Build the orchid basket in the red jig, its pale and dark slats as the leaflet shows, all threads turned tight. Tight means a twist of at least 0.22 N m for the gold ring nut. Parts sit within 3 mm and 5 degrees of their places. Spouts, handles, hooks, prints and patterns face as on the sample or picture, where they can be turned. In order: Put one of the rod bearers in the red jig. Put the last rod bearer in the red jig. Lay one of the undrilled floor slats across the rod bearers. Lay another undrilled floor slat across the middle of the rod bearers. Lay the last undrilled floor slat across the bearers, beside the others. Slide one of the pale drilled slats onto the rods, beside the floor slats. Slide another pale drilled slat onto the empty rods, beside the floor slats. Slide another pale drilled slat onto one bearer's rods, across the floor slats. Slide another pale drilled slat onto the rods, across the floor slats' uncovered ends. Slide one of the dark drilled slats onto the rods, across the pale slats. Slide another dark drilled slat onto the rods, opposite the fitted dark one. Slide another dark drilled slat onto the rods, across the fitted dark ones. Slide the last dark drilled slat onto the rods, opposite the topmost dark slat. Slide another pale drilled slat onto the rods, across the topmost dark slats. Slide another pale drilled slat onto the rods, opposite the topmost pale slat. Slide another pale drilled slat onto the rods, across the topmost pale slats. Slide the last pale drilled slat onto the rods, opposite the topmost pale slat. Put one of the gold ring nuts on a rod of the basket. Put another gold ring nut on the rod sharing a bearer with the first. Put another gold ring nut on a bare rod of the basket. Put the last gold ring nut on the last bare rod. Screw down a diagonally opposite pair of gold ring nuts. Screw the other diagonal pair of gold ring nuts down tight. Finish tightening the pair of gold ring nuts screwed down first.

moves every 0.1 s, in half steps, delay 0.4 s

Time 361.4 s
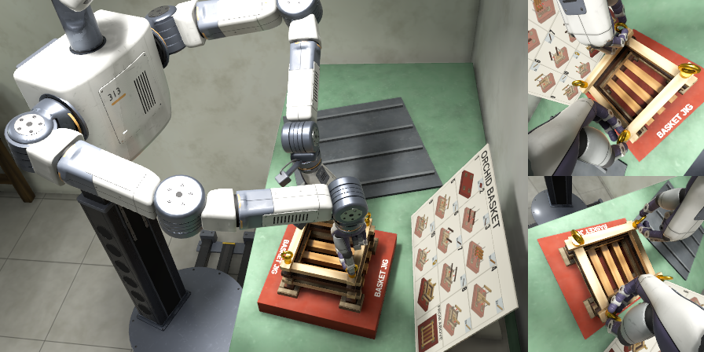C545 R518757430516588455486547587012t515533624i522555623m507565626r490543556l478542551e439691424 L498758479463588529423453544010t517468625i523440626m506444624r490457556l478458551e504660547

R499488495499460502500 L501502498501514503500t497484495m500503499
R500488496499460502500 L501502498500514500500i499508498
R500488493500456500500i500497499 L499502497500516500500r500500499
R501490494500450500500i500497499 L499502497500518500500t496485495
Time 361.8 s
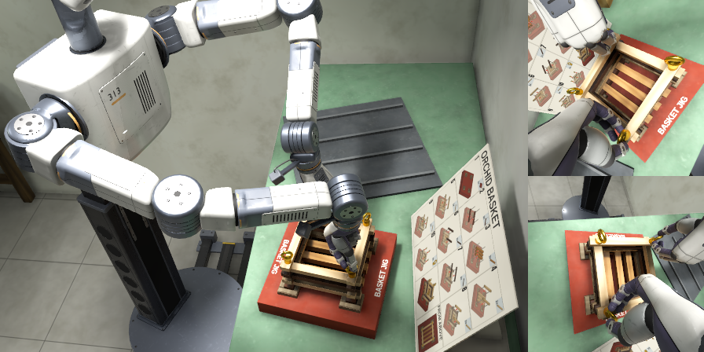C545 R518755429528588462460547579013t514533624i522558623m507565626r490543556l478542551e439689423 L498758479468588534430454554010t518467625i524440625m506445623r490457556l478458551e504660547

R500490493500444500500t500499500i500499500r500499501l500500501 L499502497501520503500
R501488494500440500500t501498500i500504502m500499500r500498504l500498504 L501502498502520501500t498490496i499506498m500499500
R502490492499426502500i501507503r500499503l500499503 L501502498502516501500t499491497i499505498m500499500
R503496490499408502500t501498501i501507503r500499506l500499504 Li499505499m500498501
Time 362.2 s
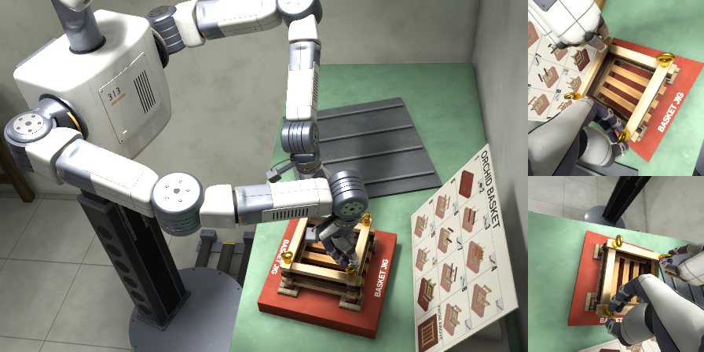C545 R518752429538588471439547564012t514533624i522555622m507565626r490543556l478542551e439688423 L498758479471588537435454560007t516466625i524440625m506447623r490457556l478458551e504660547

R505500491499392502500 L502502501t499488497
R508502491500388500500r500500504l501498504 Lt499485495i499507498m500501499
R509500492500386500500i500501500r500500502 Lt499486496m500501499
R511502493499386502500r500500502l501499503 Lt499489496i500506498
